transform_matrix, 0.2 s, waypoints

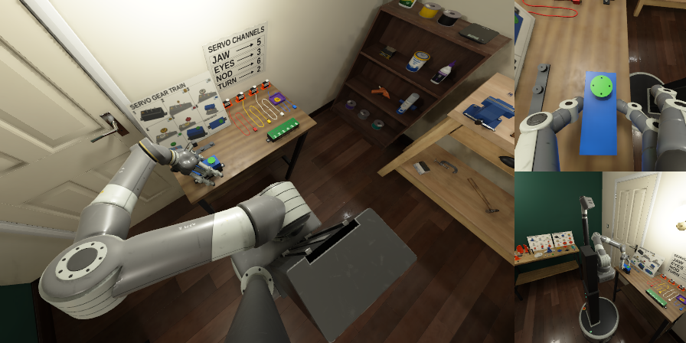R 469 113 86, 0 -54 -84, -100 -6 3, 49, tips 0 -38 175, 30 95 176, 0 34 178, -30 94 176. Base. Camera -6 123 821, 38 -24 -89, -54 -84 0
matrix: 0.067 -0.998 0.003 0.469 -0.838 -0.058 -0.542 0.113 0.541 0.034 -0.840 0.086; gripper: 0.049; thumb: 0.000 -0.038 0.175; index: 0.030 0.095 0.176; middle: 0.000 0.034 0.178; ring: -0.030 0.094 0.176
base: 0.000 0.000 0.000

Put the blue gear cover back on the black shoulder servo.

matrix: 0.068 -0.998 0.005 0.469 -0.839 -0.060 -0.541 0.113 0.540 0.032 -0.841 0.078; gripper: 0.035; thumb: 0.000 -0.014 0.168; middle: 0.000 0.000 0.166
